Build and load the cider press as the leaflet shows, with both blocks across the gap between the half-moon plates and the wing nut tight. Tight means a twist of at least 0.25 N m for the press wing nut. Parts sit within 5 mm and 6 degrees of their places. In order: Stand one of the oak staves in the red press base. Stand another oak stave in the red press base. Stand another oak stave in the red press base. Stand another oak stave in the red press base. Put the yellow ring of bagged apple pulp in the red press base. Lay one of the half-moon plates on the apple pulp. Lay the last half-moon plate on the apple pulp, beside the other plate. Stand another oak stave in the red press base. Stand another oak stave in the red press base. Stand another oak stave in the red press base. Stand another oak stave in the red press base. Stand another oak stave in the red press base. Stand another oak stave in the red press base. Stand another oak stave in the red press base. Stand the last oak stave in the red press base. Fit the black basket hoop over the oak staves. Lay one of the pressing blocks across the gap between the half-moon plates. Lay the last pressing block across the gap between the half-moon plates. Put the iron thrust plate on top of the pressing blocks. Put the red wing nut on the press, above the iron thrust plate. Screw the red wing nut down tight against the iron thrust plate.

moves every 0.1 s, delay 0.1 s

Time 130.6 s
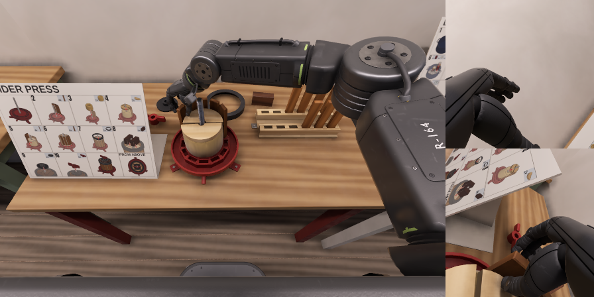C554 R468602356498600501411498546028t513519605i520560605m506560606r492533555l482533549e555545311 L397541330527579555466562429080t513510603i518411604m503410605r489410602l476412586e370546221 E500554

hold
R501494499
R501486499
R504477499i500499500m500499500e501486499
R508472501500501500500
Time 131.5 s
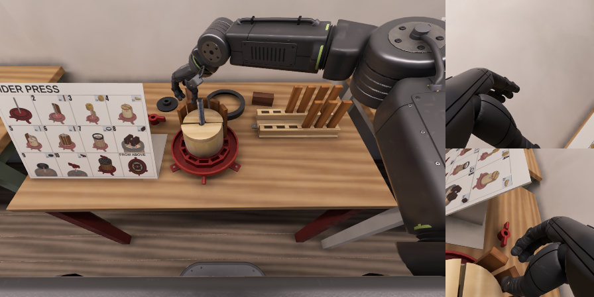C554 R478590359498600501416498554027t513519605i520559605m505559606r492534555l482533550e563538310 L397541330527579555466562429080t513510603i518411604m503410605r489410602l476412586e370546221 E500554

R576493526499525500500e544487487
R579496527499526500500e543489485
R580500527499527500500
R580503527500527499500
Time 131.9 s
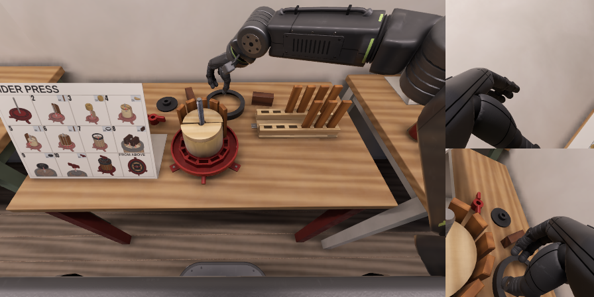C554 R502589368498600501435498576027t513519605i520559605m506559606r492534555l482533550e578534305 L397541330527579555466562429080t513510603i518411604m503410605r489410602l476412586e370546221 E500554

R580506527500527499500
R580507527500527499500e527501487
R581509527499527499500e523502488
R580510527499527499500e519504490
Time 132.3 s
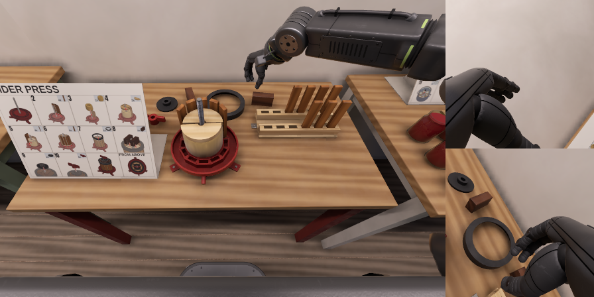C554 R528591377499600501461499592027t513519605i520559605m506559606r492534555l482533550e588534300 L397541330527579555466562429080t513510603i518411604m503410605r489410602l476412586e370546221 E500554

R579512527499527499500e515509493
R578515526500526499500e511509495
R570516523500523499500
R559517519500517500500
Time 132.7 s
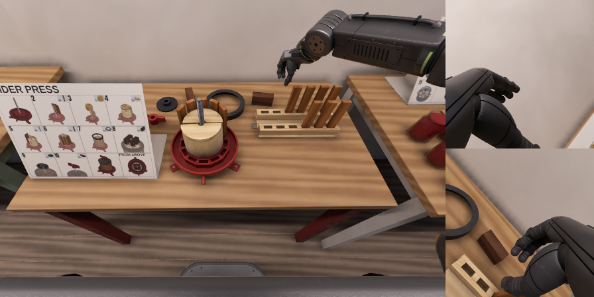C554 R554596386499600500490500599027t513519605i520559605m506559606r492534555l482533550e592537298 L397541330527579555466562429080t513510603i518411604m503410605r489410602l476412586e370546221 E500554

R541521514500511500500
R524527508
R511529503t500506500i500495500m500494500
R503526500501501499500
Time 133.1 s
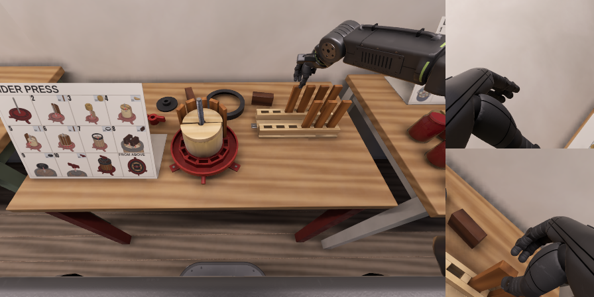C554 R564604390499600499499501600025t513520605i520558605m506558606r492534555l482533550e593542298 L397541330527579555466562429080t513510603i518411604m503410605r489410602l476412586e370546221 E500554

R501520499t500506500i500494500m500494500
Rt500506500i500494500m500494500
Rt500506500i500494500m500494500
Rt500506500i500494500m500494500
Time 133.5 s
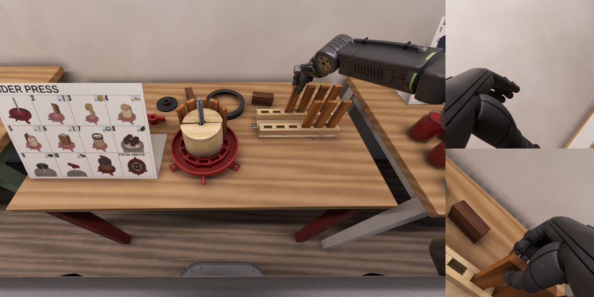C554 R564609390500600500500500600010t513528605i520550606m506549606r492534555l482533550e592545299 L397541330527579555466562429080t513510603i518411604m503410605r489410602l476412586e370546221 E500554

Rt500501499m500499499
Rt500507498i499498499m499497498
Rt501513496i499496498m499495497r500500498l500500499
Rt501516495i499495498m499493497l501500498
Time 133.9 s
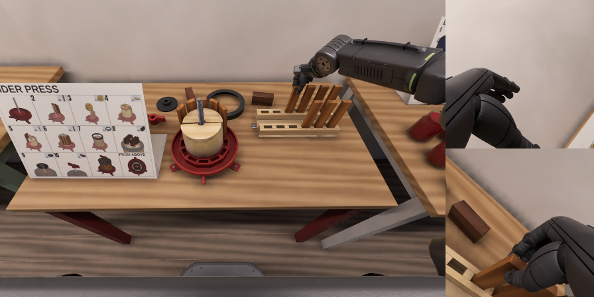C554 R564609390500600500500500600008t513528605i520549606m505549606r492534554l482533549e592545299 L397541330527579555466562429080t513510603i518411604m503410605r489410602l476412586e370546221 E500554

Ri499494498m500493497r500500497
Rt501514495l501500498
R501498499r500500498l500500498
R501490499r500500498l500500498
R501479499
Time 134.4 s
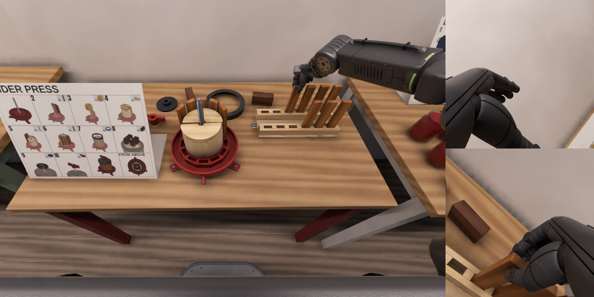C554 R565608390500600500500500600007t513529605i520549606m506549606r492534551l483533546e592544299 L397541330527579555466562429080t513510603i518411604m503410605r489410602l476412586e370546221 E500554

R500465498r500500498l500500498e501482497
R498454497500498500500
R493440493500495500500r499500498l500501498
R486430488500490500500
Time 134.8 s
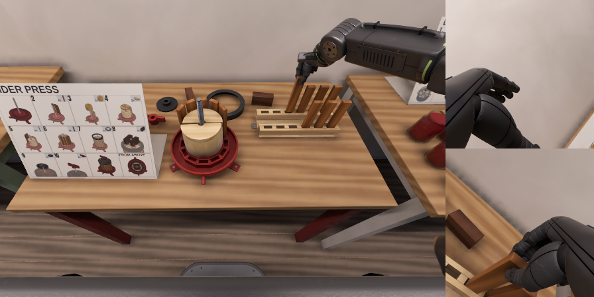C554 R564595389500600500498500600007t513529605i520549606m506549606r492534549l482533544e594538297 L397541330527579555466562429080t513510603i518411604m503410605r489410602l476412586e370546220 E500554

R478424483500485500500e503470490
R471422478500481500500r500501499l500501499e501470490
R464424475500479500500e497471492
R459427473499478500500e493474495
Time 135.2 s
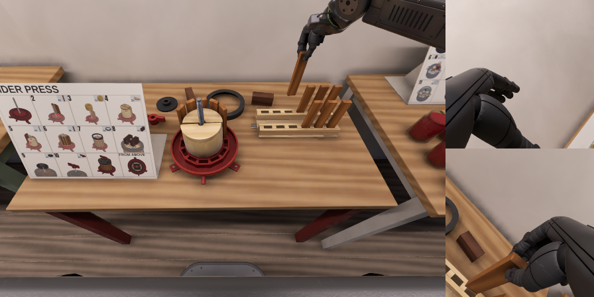C554 R555570384500600501480499598007t513529605i520549606m506549606r492534548l482534543e595528293 L397541330527579555466562429080t513510603i518411604m503410605r489410602l476412586e370546221 E500554

R454431471499477500500e489475497
R450435470499477501500t501513496i499493497r500501499l500501500e485476499
R445440469500477501500
R441446468500477501500
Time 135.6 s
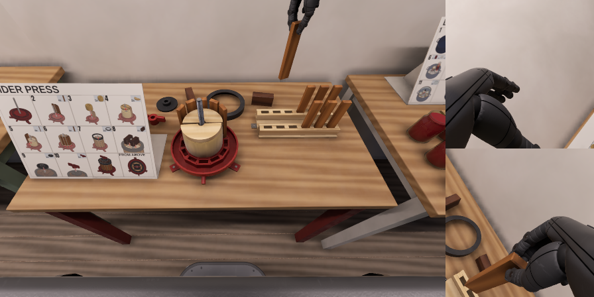C554 R539549374500600500456500590007t513529605i520549605m506549606r492535547l482535543e591520293 L397541330527579555466562429080t513510603i518411604m503410605r489410602l476412586e370546221 E500554

R438454468500477500500
R435462468500478500500e469483508
R433473469499479500500e467485509
R432482470499479500500e465489510
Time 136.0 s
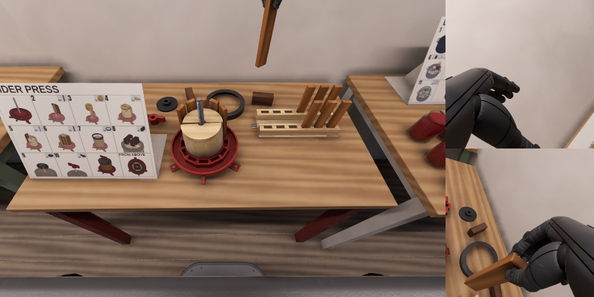C554 R518535365500600500435500576007t513529605i520548605m506549606r492535547l482535543e582514295 L397541330527579555466562429080t513510603i518411604m503410605r489410602l476412586e370546221 E500554

R432493472500480501500e465494512
R432502473500480501500e464500513
R433513475500480501500e464505515
R434523477500480501500e463510516
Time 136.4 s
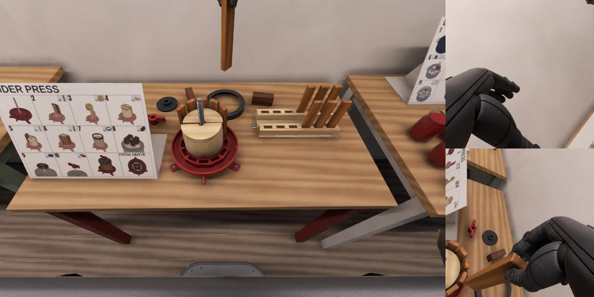C554 R495535356500600500419500559007t513529605i520548605m506549606r492535547l482535543e570513299 L397541330527579555466562429080t513510603i518411604m503410605r489410602l476412586e370546221 E500554

R435535479500480501500e464517517
R437544481500479501500e462523518
R441554484500478501500e461530519
R446561486500478501500
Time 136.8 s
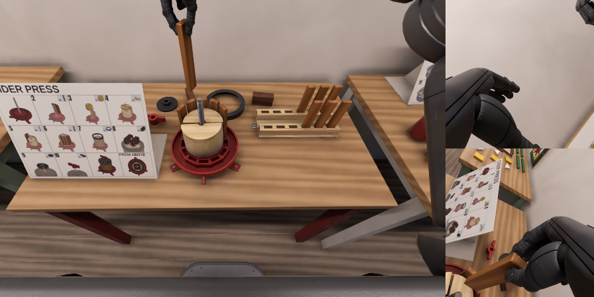C554 R474548350500600500407500538007t513529605i520548605m506549606r492535547l482535543e558519304 L397541330527579555466562429080t513510603i518411604m503410605r489410602l476412586e370546221 E500554

R453569489500478501500t502514495i498494498r500501500
R460574491500478501500
R471577493500479501500e473550512
R483576495500481501500e480548509
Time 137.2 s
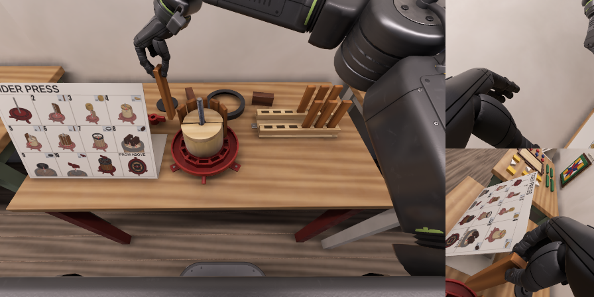C554 R460571347500600499401500514007t513529605i520549605m506549606r492536547l482535543e547534310 L397541330527579555466562429080t513510603i518411604m503410605r489410602l476412586e370546221 E500554

R499567497501486500500
R511555498501491500500
R520538499
R522524499
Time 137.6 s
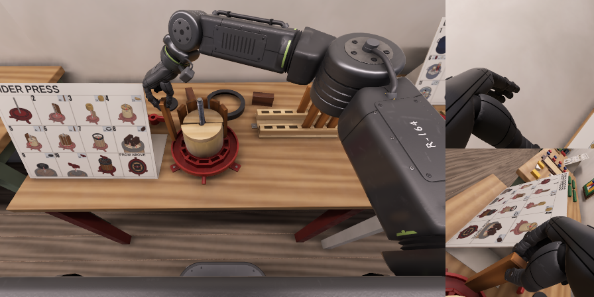C554 R461591347500600500400500500007t513529605i520549605m506549606r492536547l482535543e548546311 L397541330527579555466562429080t513510603i518411604m503410605r489410602l476412586e370546220 E500554

R517512499500499500500
hold
hold
hold
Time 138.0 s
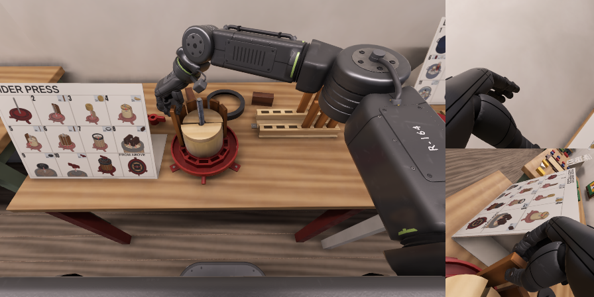C554 R464594347500600500400500500007t513529605i520549605m506549606r492536547l482535543e552548311 L397541330527579555466562429080t513510603i518411604m503410605r489410602l476412586e370546220 E500554

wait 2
R502500499
R503501500500499500500
R502502501500498500500
R502503500
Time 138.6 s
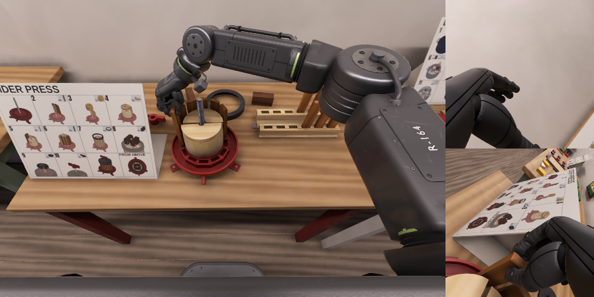C554 R465595347500600500400500499007t513529605i520549605m506549606r492536547l482535543e552548312 L397541330527579555466562429080t513510603i518411604m503410605r489410602l476412586e370546221 E500554

R501504500
R501505499
R501505499
R502506498501500501500
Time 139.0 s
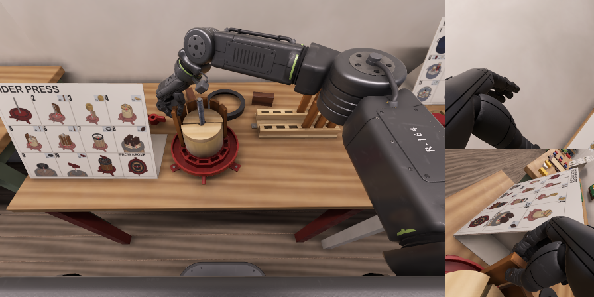C554 R465597347500600500400500498007t513529605i520549605m506549606r492536547l482535543e551549312 L397541330527579555466562429080t513510603i518411604m503410605r489410602l476412586e370546221 E500554

R502506498
R503506498
R502506498501500501500
R502506498
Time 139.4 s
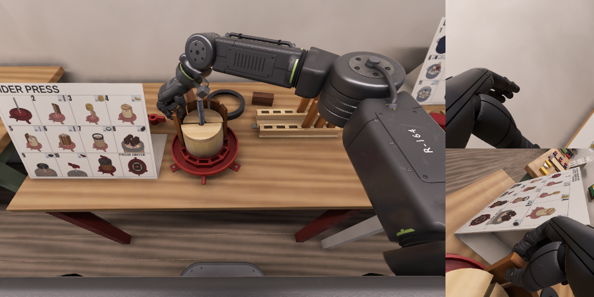C554 R465599347499600501400499498007t513529605i520549605m506549606r492536547l482535543e552551312 L397541330527579555466562429080t513510603i518411604m503410605r489410602l476412586e370546221 E500554

R502507498t500507498i500497499m500496499
R502506498500500501500t499500500i500499500m500499500
R502505499t500499500i500501500m500501500
Rt500499500i500502500m500502500
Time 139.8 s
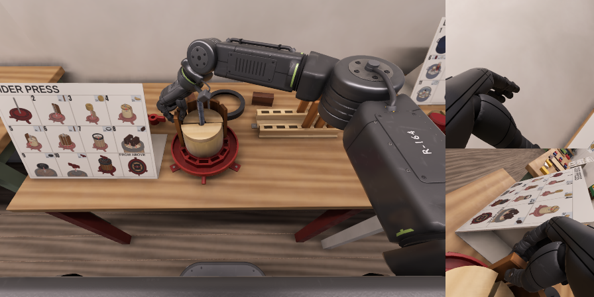C554 R465601347498600501400498498010t513527605i520550606m506550606r492536547l482535543e553552312 L397541330527579555466562429080t513510603i518411604m503410605r489410602l476412586e370546221 E500554

R501501499t500499500i500503500m500503500
Rt500498500i500503500m500503500
Rt500493500i500508500m500508500r500498502l500498502
Rt500492499m500508499r500498503l500499502
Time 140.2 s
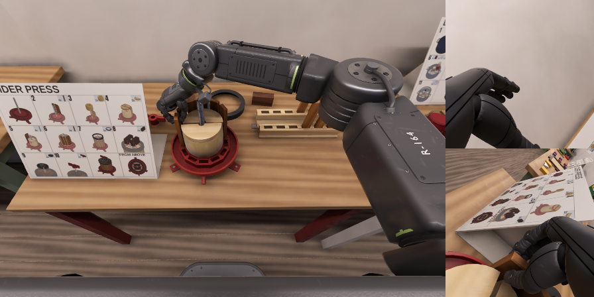C554 R465602347498600501400498498015t513526605i520553606m506553606r492536547l482535543e553553312 L397541330527579555466562429080t513510603i518411604m503410605r489410602l476412586e370546221 E500554

Rr500499506l500498505
Rt500498500r500499505l500500503
Rm499500500l500500502
R501494499r500500502l500500501e499494500
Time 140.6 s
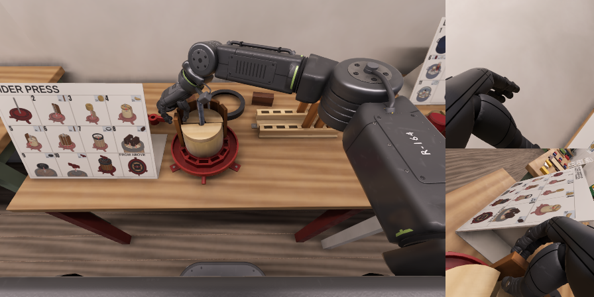C554 R465602347498600501400498498028t513519604i520559606m506560605r492534553l481534547e553553311 L397541330527579555466562429080t513510603i518411604m503410605r489410602l476412586e370546221 E500554

R501485499r500500502l501499503
R503478501
R506475505500501500500
R514476516500505500500
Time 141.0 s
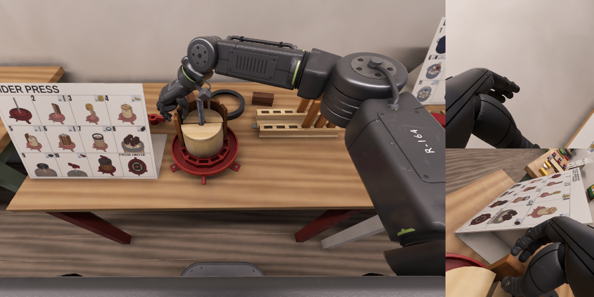C554 R466597347498600501400498498028t513519605i520559606m505560605r492534556l482533550e553549312 L397541330527579555466562429080t513510603i518411604m503410605r489410602l476412586e370546221 E500554

R525479528500510500500
R538482539500517500500
R550485546500524500500e524488497
R558487548500529500500e528486496
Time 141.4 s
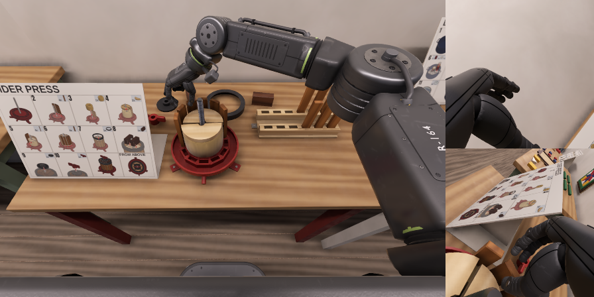C554 R476590359498600501401498514028t513519605i520559606m505560605r492534556l482533550e558546311 L397541330527579555466562429080t513510603i518411604m503410605r489410602l476412586e370546221 E500554

R564489546500531500500e532487494
R568492541500531500500e534490493
R571495536500531499500e535491491
R574498531500531499500e537491488
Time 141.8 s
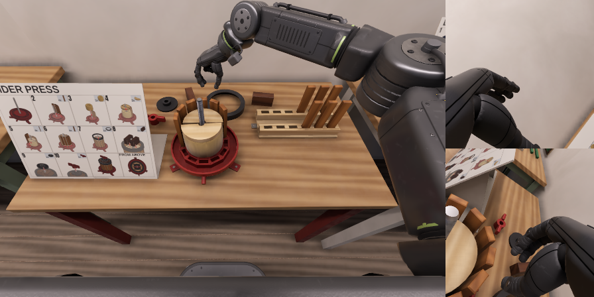C554 R495588372499600501410498544028t513519605i520559606m505560605r492534556l482533550e570542309 L397542330527579555466562429080t513510603i518411604m503410605r489410602l476412586e370546220 E500554

R576500525500532499500e538490486
R578503519500532500500e540490483
R579505512500532500500e540492482
R580508506500531500500e541492478
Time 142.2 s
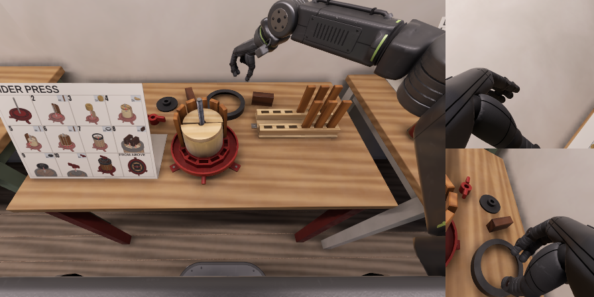C554 R519588381499600501432499573028t513519605i520559606m505560605r492534556l482533550e583539303 L397541330527579555466562429080t513510603i518411604m503410605r489410602l476412586e370546220 E500554

R580510500500531500500e541493475
R580512493500531500500e540492473
R579514487499532500500e539496471
R576516481499531500500e537498470
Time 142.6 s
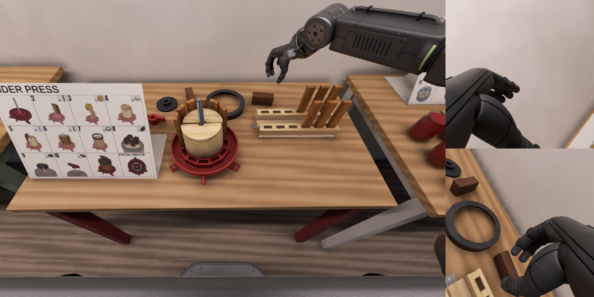C554 R546592381499600501462499592028t513519605i520559606m505560605r492534556l482533550e597537295 L397541330527579555466562429080t513510603i518411604m503410605r489410602l476412586e370546220 E500554

R573517477499530500500
R565517475499525500500
R553516476500518500500
R538518481500511499500
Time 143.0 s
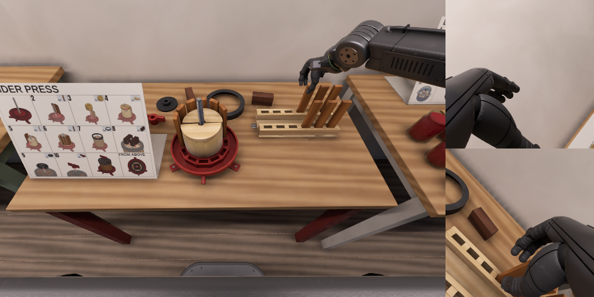C554 R571598373499600501495499600028t513519605i520559606m505560605r492534556l482533550e608538284 L397541330527579555466562429080t513510603i518411604m503410605r489410602l476412586e370546221 E500554

R522523488
R510526494t500506500i500494500m500495500
R503525497499500500500
R500518498t500506500i500494500m500495500
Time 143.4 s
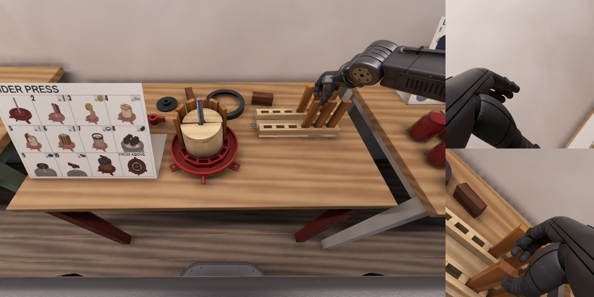C554 R576605370500600501500499600022t513522605i520556606m505557605r492534556l482533550e610541282 L397541330527579555466562429080t513510603i518411604m503410605r489410602l476412586e370546221 E500554

R500510499t500506500i500494500m500495500
Rt500505500i500494500m500495500
Rt500506500i500493500m500495500
Rt500501500i500498500m500495500
